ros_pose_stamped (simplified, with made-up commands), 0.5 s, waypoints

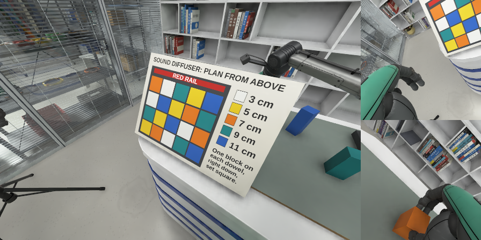R 753 -334 87, -1 -1 -100, 91 -41 -1, 34, tips 16 24 124, 23 73 125, 5 72 125, -10 41 63, -21 39 56. L 364 313 253, 0 -1 -100, -98 20 0, 62, tips 15 -8 124, 24 -86 125, 6 -86 125, -10 -40 66, -21 -39 60. Base. Head 0 22. Camera 243 0 391, 75 0 -66, 0 -100 0
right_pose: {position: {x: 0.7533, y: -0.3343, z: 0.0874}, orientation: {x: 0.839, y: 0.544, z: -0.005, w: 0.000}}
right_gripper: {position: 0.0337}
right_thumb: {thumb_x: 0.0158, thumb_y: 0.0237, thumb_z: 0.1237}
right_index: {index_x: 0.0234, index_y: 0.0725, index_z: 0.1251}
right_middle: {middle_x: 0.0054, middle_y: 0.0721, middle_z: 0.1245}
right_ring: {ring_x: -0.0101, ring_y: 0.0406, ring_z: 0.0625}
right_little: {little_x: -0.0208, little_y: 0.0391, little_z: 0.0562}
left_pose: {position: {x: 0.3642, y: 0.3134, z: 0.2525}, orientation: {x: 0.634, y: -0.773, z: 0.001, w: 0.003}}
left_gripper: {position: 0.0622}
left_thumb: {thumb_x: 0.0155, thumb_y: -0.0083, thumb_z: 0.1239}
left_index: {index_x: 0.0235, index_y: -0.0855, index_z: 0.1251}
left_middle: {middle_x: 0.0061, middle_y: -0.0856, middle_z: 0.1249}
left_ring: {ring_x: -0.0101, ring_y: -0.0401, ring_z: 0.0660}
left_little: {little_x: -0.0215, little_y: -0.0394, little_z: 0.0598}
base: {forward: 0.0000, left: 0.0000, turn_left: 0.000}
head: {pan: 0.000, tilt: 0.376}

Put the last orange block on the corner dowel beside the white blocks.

right_pose: {position: {x: 0.7552, y: -0.3502, z: 0.1979}, orientation: {x: 0.808, y: 0.589, z: -0.009, w: -0.002}}
right_gripper: {position: 0.0193}
right_thumb: {thumb_x: 0.0157, thumb_y: 0.0382, thumb_z: 0.1201}
right_index: {index_x: 0.0226, index_y: 0.0633, index_z: 0.1237}
right_middle: {middle_x: 0.0059, middle_y: 0.0630, middle_z: 0.1226}
right_ring: {ring_x: -0.0100, ring_y: 0.0415, ring_z: 0.0572}
right_little: {little_x: -0.0212, little_y: 0.0404, little_z: 0.0521}
left_pose: {position: {x: 0.3639, y: 0.3134, z: 0.2527}, orientation: {x: 0.634, y: -0.773, z: 0.002, w: 0.003}}
left_index: {index_x: 0.0235, index_y: -0.0857, index_z: 0.1251}
left_middle: {middle_x: 0.0061, middle_y: -0.0857, middle_z: 0.1250}
left_ring: {ring_x: -0.0102, ring_y: -0.0401, ring_z: 0.0658}
left_little: {little_x: -0.0210, little_y: -0.0394, little_z: 0.0595}
base: {forward: 0.0000, left: 0.0001, turn_left: 0.000}
